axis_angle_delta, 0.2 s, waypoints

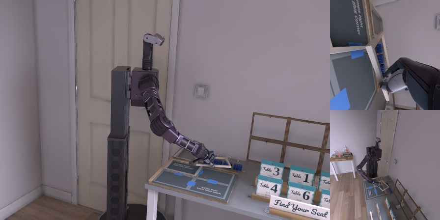R 475 -247 86, 64 8 -76, 5 99 14, 0, tips 12 30 105, 14 49 106, 5 38 53, -9 36 47, -18 35 43. Base. Camera 170 -1879 838, 0 97 -26, 100 1 6

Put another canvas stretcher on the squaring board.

position: -0.1 -5.6 -1.7; rotation: -0.01 -0.01 -1.00 16.4; gripper: 0.0; thumb: 0.2 1.2 -0.4; index: 0.2 -1.1 -0.4; middle: 0.0 -0.1 0.1; ring: 0.0 0.0 0.0; little: 0.1 -0.1 0.1
base: 0.0 0.0 0.0
